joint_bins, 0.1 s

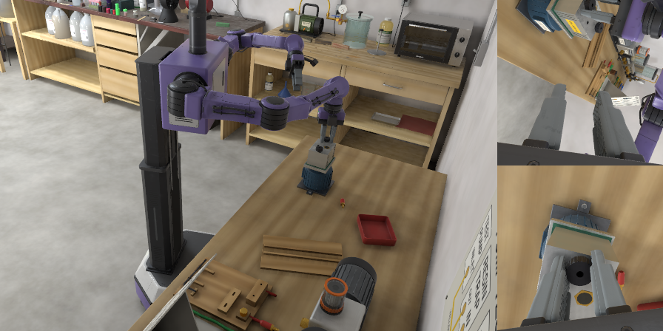R joints 87 5 93 65 50 111 -75, 557 27 193, 0 0 -100, 99 14 0, 24. L joints 151 94 38 128 113 68 23, 415 199 331, 19 -80 -58, 15 -56 82, 30. Torso joints 795. Base. Camera 452 -1417 934, -11 84 -53, 98 17 6

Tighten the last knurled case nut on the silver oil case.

125 128 132 128 122 131 169 42 128 128 128 128 128 128 128 82 128 128 128 128
